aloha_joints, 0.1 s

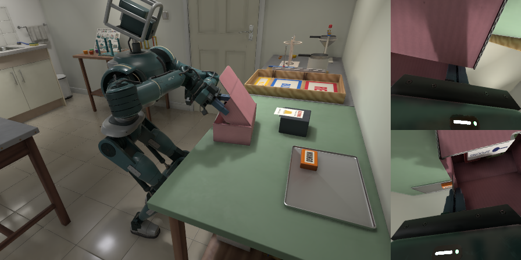R joints 112 61 -102 137 52 -80 86, 464 -219 940, 77 -6 -63, 8 100 1, 2. L joints 67 15 -90 120 -19 -102 86, 484 -15 912, 100 -4 -7, 4 100 -2, 2. Torso joints 248. Base. Camera 536 -1037 1312, -20 85 -48, 98 21 -5
[1.175, 0.256, -1.574, 2.088, -0.332, -1.778, 1.502, 0.02, 1.950, 1.067, -1.779, 2.397, 0.906, -1.396, 1.498, 0.02, 0.248, 0.000, 0.000, 0.000]

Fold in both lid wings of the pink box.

[1.177, 0.255, -1.569, 2.088, -0.317, -1.774, 1.494, 0.03, 1.948, 1.063, -1.783, 2.390, 0.916, -1.391, 1.488, 0.03, 0.248, 0.000, 0.000, 0.000]
